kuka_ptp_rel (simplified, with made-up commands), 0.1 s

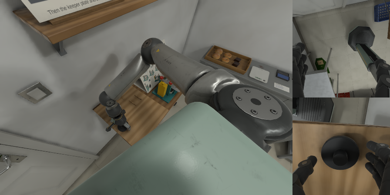R joints 84 14 -121 102 -59 -13 154, 408 -52 55, 0 0 -100, 92 39 0, 94, tips 0 -57 146, 23 55 147, 0 54 147, -23 55 147. L joints 21 147 -8 115 -83 57 -166, 294 471 577, 0 -2 -100, 0 -100 2, 126, tips 0 76 145, 23 -74 147, 0 -74 147, -23 -74 147. Torso joints 932. Base. Head -36 56. Camera 111 -39 766, 45 -33 -83, -59 -81 0

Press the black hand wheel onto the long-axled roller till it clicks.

R: PTP_REL {A1 -1.59, A2 0.41, A3 0.86, A4 -0.96, A5 -0.43, A6 -0.97, A7 -1.22}
R: GRIP(93.8)
L: PTP_REL {A1 0.06, A2 -0.04, A3 -0.02, A4 0.08, A5 0.02, A6 -0.05, A7 0.06}
